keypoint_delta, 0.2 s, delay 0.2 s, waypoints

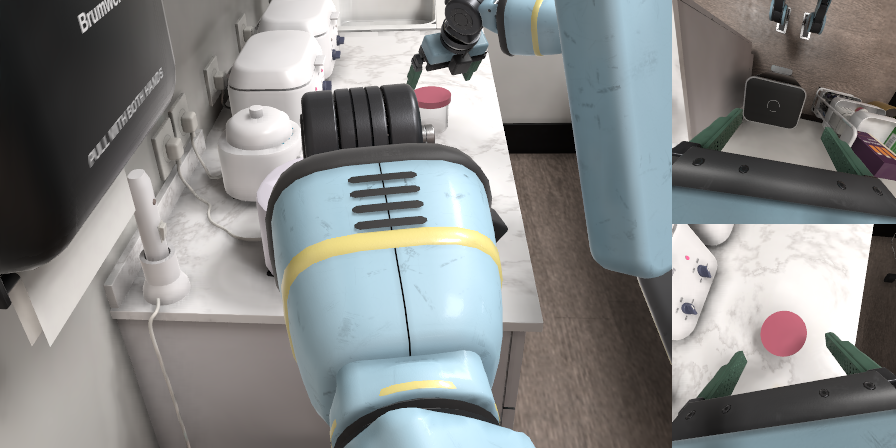R 169 533 1238, -17 83 53, 95 -1 32, 110. L 3 410 378, 0 100 0, -11 0 -99, 110. Camera 1544, -4 57 82, 100 6 0

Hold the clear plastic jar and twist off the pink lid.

R496515512509499503493499498 L500500500
